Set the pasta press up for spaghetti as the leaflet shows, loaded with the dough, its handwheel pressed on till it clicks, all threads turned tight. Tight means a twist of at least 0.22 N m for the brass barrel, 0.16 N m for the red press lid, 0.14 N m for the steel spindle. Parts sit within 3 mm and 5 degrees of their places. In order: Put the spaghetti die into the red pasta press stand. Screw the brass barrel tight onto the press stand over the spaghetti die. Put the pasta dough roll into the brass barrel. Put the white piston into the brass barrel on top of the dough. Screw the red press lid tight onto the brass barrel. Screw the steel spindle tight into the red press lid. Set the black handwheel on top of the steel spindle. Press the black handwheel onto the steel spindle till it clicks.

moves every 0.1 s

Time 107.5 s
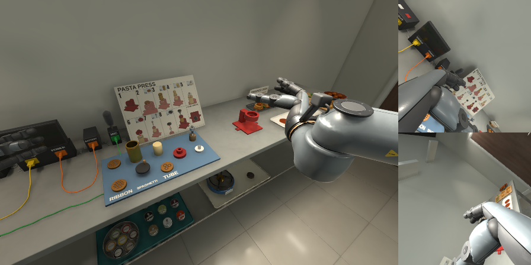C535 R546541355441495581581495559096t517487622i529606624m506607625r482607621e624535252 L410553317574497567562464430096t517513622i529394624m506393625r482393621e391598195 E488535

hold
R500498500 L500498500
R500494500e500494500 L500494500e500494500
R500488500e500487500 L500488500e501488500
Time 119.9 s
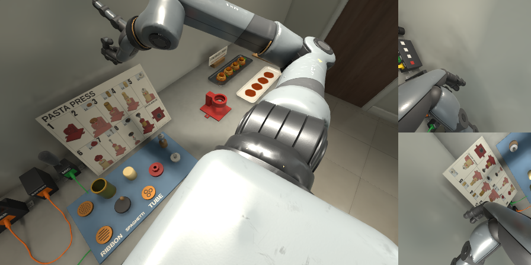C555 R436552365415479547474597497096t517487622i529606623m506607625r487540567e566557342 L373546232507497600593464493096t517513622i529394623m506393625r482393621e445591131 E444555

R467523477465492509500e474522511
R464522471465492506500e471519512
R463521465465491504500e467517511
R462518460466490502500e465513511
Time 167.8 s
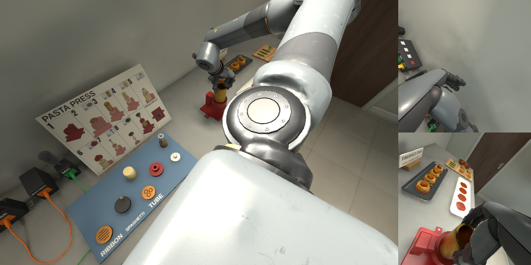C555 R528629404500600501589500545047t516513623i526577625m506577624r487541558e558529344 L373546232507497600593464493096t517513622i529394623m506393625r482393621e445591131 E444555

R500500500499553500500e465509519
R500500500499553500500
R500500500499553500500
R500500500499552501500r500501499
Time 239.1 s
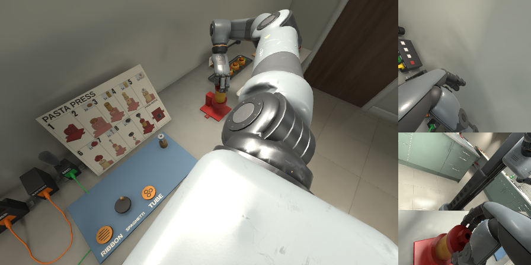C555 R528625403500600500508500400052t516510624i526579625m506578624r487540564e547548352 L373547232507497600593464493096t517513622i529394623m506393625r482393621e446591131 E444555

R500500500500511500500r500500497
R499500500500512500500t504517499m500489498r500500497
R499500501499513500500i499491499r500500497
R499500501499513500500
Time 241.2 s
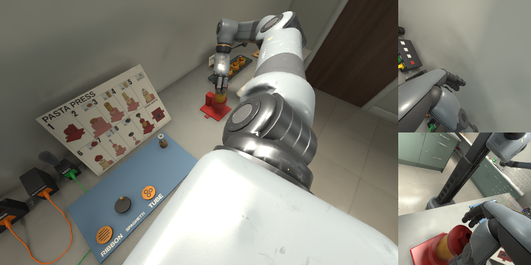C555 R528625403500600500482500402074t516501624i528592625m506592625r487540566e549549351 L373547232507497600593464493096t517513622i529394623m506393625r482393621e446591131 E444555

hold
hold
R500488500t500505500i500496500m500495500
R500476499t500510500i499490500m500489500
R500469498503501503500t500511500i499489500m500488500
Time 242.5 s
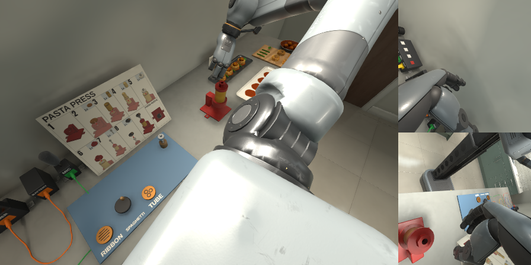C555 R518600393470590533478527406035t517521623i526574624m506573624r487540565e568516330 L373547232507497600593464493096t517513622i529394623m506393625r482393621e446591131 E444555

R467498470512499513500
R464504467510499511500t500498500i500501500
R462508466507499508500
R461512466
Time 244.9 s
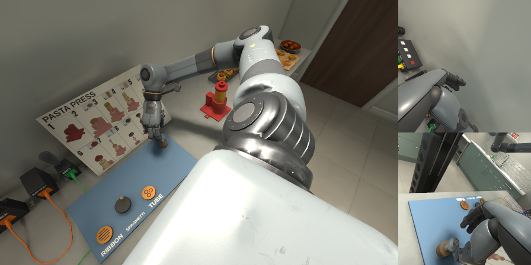C555 R460639347500600500485500401041t517518623i526576625m506576625r487540567e536556354 L373547232507497600593464493096t517513622i529394623m506393625r482393621e446591131 E444555

R500517502t500505500i500495500m500494500
R499521502499500500500
R499519502t500504500i500495500m500494500
R500515500t500503500i500495500m500494500
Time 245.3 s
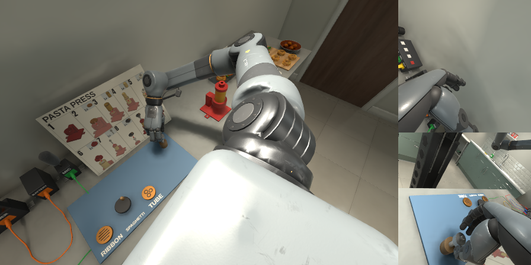C555 R460647348500600499484499401031t517522623i526571625m506569625r487540567e534561353 L373547232507497600593464493096t517513622i529394623m506393625r482393621e446591131 E444555

R500509500t500503500i500495500m500494500
Rt500504500i500495500m500494500
Rt500504500i500495500m500494500
Rt500504500i500495500m500499499
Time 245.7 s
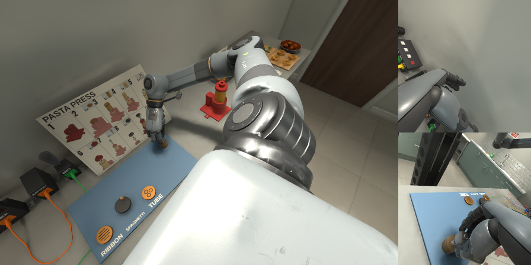C555 R460649348500600500484500401021t517526624i525565625m506563625r487540567e533562353 L373547232507497600593464493096t517513622i529394623m506393625r482393621e446591132 E444555

R500500500t500503499i500498499m500498498r500500499
Rt501509498i500496499m500495498r500500497
Rt501513497i500494498m500493498
Rt501510497i500495498m500495498r500500497
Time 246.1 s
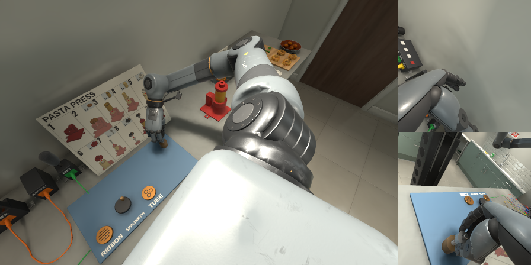C555 R460649348500600500484500401019t517527623i525564625m506562625r487540565e533562353 L373547232507497600593464493096t517513622i529394623m506393625r482393621e446591131 E444555

Rt501511497i500494498m500494498r500500497
R500498500r500500497
R500490500r500500497
R501480501
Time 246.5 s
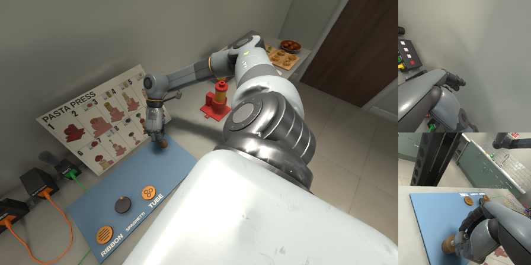C555 R460647348500600500484500401019t517527623i525564624m506561625r487540561e534561353 L373547232507497600593464493096t517513622i529394623m506393625r482393621e446591131 E444555

R504471503500501500500t501511498r500500497
R508465506500503500500
R518464515500504500500t501513497i499493499m500493498r500501498
R527465523500506500500t501515496i499492498m500493497
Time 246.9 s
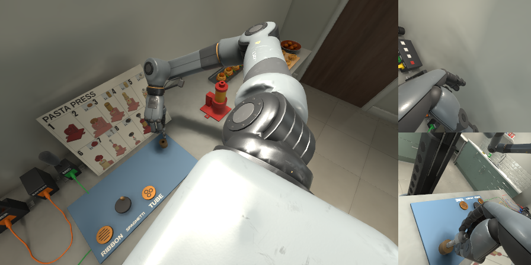C555 R464633351500600500481500402019t517527623i525564625m506561625r487541558e541553353 L373547232507497600593464493096t517513622i529394623m506393625r482393621e446591132 E444555

R531467527500507500500m500492497r500501499
R532468528500506500500t501515496r500501499
R532469528499506500500r500501499
R533470529499506499500r500501499
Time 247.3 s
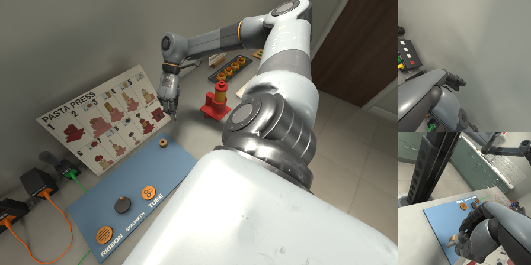C555 R478619364499600500471500404018t517527623i525564625m506561625r487542557e551541349 L373547232507497600593464493096t517513622i529394623m506393625r482393621e445591131 E444555

R534471530500505499500
R535473530500505500500
R535474530500505500500
R536476531500505499500
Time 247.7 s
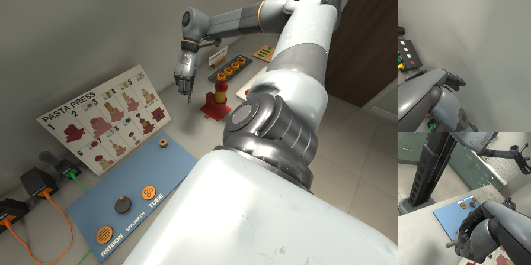C555 R493607377499600500463500407018t516527623i525564625m506561625r486543556e557533345 L373547232507497600593464493096t517513622i529394623m506393625r482393621e446591131 E444555

R537479531500505499500
R537481531500504500500
R538483532500504500500
R539486533500504499500
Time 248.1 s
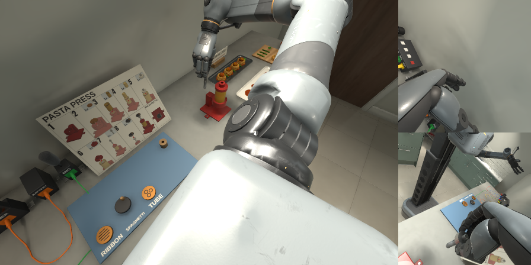C555 R510598391499600500457499410018t516527623i525564625m506561625r486543556e559531344 L373547232507497600593464493096t517513622i529394623m506393625r482393621e446591131 E444555

R536491530500503499500
R532496527500502500500
R525503521501502500500
R517509514501502499500
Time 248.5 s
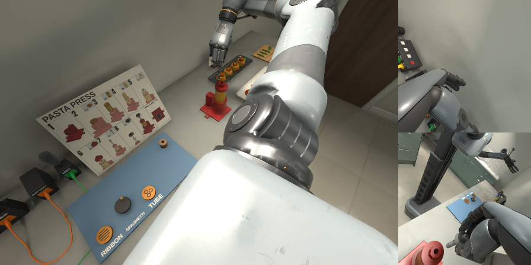C555 R523595402499600499453499412018t516527623i525564625m506561625r486543556e557536346 L373547232507497600593464493096t517513622i529394623m506393625r482393621e445591131 E444555

R508507507
hold
hold
Rt503516496
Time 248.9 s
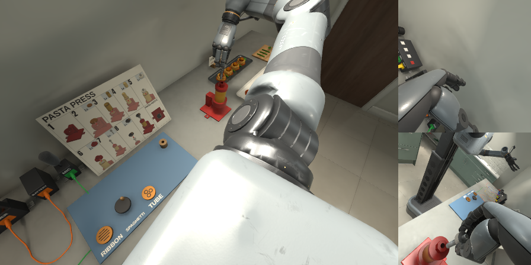C555 R526598405500600500452500412018t516527623i525564625m506561625r486543556e556538347 L373547232507497600593464493096t517513622i529394623m506393625r482393621e446591131 E444555

R500500499
R502501499
R503503498
R503504497
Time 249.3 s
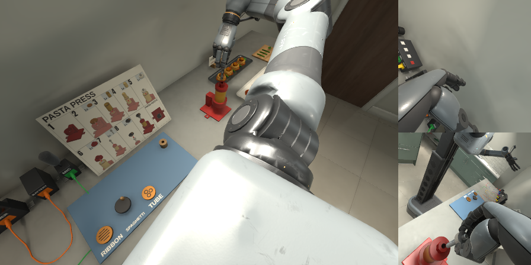C555 R526599404500600500452500412018t518527623i525564625m506561625r486543556e556538347 L373547232507497600593464493096t517513622i529394623m506393625r482393621e446591131 E444555

R502504498
R502504498
R501505498
R501504499
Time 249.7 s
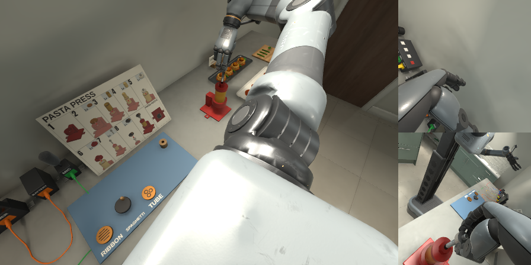C555 R527601404500600500452500412018t518527623i525564625m506561625r486543556e557537346 L373547232507497600593464493096t517513622i529394623m506393625r482393621e446591131 E444555

R500504500
R500505500
R500505500t501515496m500493497
R500505500
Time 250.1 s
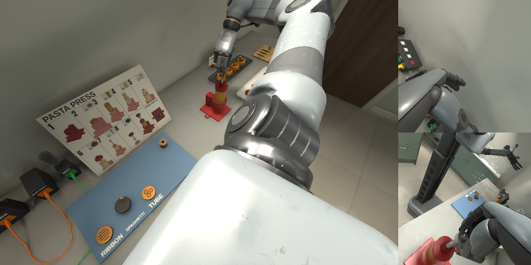C555 R527603404500600500452500412018t517528623i525564625m506561625r486543556e557538346 L373547232507497600593464493096t517513622i529394624m506393625r482393621e446591131 E444555

R500505500
R500499500
hold
hold
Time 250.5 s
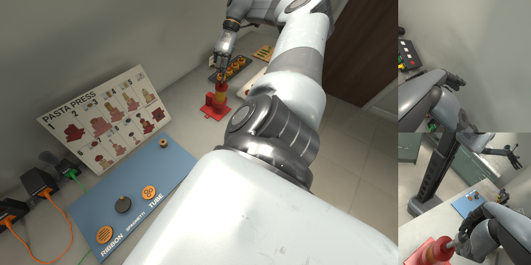C555 R527603404500600500452500412018t517528623i525564625m506561625r486543556e557538347 L373547232507497600593464493096t517513622i529394623m506393625r482393621e446591131 E444555

hold
hold
hold
R501500500500507500500
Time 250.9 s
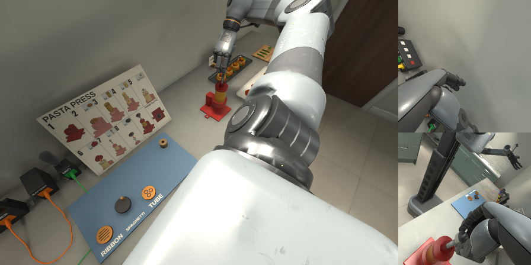C555 R527603404500600500452500412018t517528623i525564625m506561625r486543556e557538347 L373547232507497600593464493096t517513622i529394623m506393625r482393621e446591131 E444555

R501500500499516500500
R501500500499530500500
R501500501500543500500
R501500500500549500500
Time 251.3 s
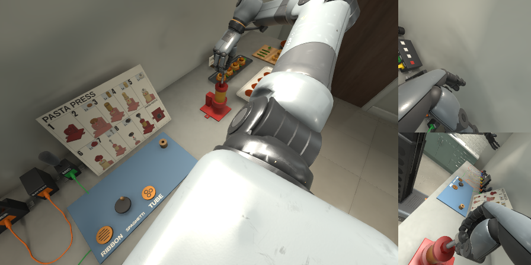C555 R527603404500600500420500440018t517528623i525564625m506562625r486543556e562530342 L373547232507497600593464493096t517513622i529394624m506393625r482393621e446591131 E444555

R501500500500551500500
R501500501500551500500
R501500501500550501500
R502500500500550501500e506470471
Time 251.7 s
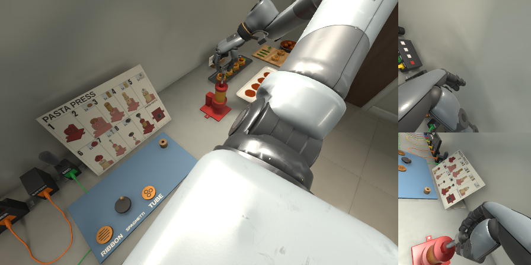C555 R527603404501600500400501503018t517528623i525564625m506561625r486543556e565512330 L373547232507497600593464493096t517513622i529394623m506393625r482393621e446591132 E444555

R502500500500550500500
R501500501500550500500
R502500500500548500500
R502499500500537500500
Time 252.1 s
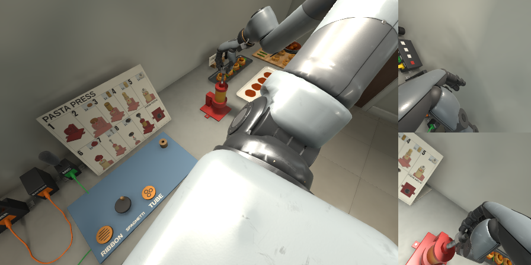C555 R528603404499600499436500577018t517528623i525564625m506562625r486543556e566502320 L373547232507497600593464493096t517513622i529394623m506393625r482393621e446591132 E444555

R501498500500523500500
R501498500501510500500
hold
R501498500500500499500
